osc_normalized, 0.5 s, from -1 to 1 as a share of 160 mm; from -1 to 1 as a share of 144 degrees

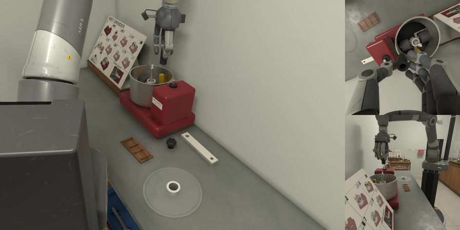R 605 -337 338, 4 0 -100, 100 0 4, 26, tips 0 -25 176, 30 21 177, 0 24 179, -30 20 177. Base. Camera -336 -137 691, 79 -23 -57, -20 -97 12

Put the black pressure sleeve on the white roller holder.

[0.414, 0.199, -0.069, 0.000, 0.000, 0.000, 0.85, 0.000, 0.000, 0.000, 0.000, 0.000, 0.000, 0.000, 0.000, 0.000, 0.000, 0.000, 0.000, 0.000, 0.000, 0.000]
